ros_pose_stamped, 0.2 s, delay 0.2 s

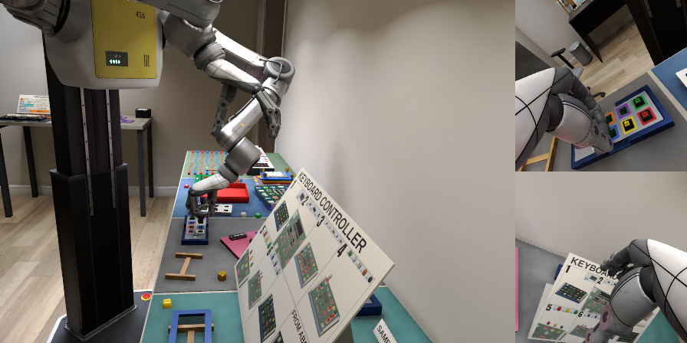R 623 -99 355, 5 3 -100, 91 41 6, 104, tips 9 -10 133, 25 112 135, 7 113 135, -11 113 131. L 394 24 47, -5 -6 -100, 69 72 -8, 0, tips 18 -43 122, 20 -58 123, 7 -48 69, -11 -46 62. Base. Camera 1036 -698 480, -51 81 -28, 84 54 6
right_pose: {position: {x: 0.6227, y: -0.0989, z: 0.3545}, orientation: {x: 0.544, y: 0.838, z: 0.025, w: 0.014}}
right_gripper: {position: 0.1037}
right_thumb: {thumb_x: 0.0088, thumb_y: -0.0100, thumb_z: 0.1331}
right_index: {index_x: 0.0249, index_y: 0.1122, index_z: 0.1349}
right_middle: {middle_x: 0.0065, middle_y: 0.1127, middle_z: 0.1353}
right_ring: {ring_x: -0.0114, ring_y: 0.1131, ring_z: 0.1313}
left_pose: {position: {x: 0.3939, y: 0.0237, z: 0.0468}, orientation: {x: -0.374, y: -0.927, z: 0.037, w: 0.010}}
left_gripper: {position: 0.0000}
left_thumb: {thumb_x: 0.0185, thumb_y: -0.0433, thumb_z: 0.1222}
left_index: {index_x: 0.0196, index_y: -0.0576, index_z: 0.1234}
left_middle: {middle_x: 0.0074, middle_y: -0.0478, middle_z: 0.0691}
left_ring: {ring_x: -0.0110, ring_y: -0.0458, ring_z: 0.0616}
base: {forward: 0.0000, left: 0.0000, turn_left: 0.000}

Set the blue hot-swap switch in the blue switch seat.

right_pose: {position: {x: 0.6224, y: -0.0989, z: 0.3547}, orientation: {x: 0.544, y: 0.838, z: 0.025, w: 0.015}}
left_pose: {position: {x: 0.3934, y: 0.0235, z: 0.0340}, orientation: {x: -0.363, y: -0.931, z: 0.027, w: -0.004}}
left_thumb: {thumb_x: 0.0184, thumb_y: -0.0474, thumb_z: 0.1207}
left_index: {index_x: 0.0204, index_y: -0.0528, index_z: 0.1210}
left_middle: {middle_x: 0.0074, middle_y: -0.0478, middle_z: 0.0690}
left_ring: {ring_x: -0.0110, ring_y: -0.0450, ring_z: 0.0619}
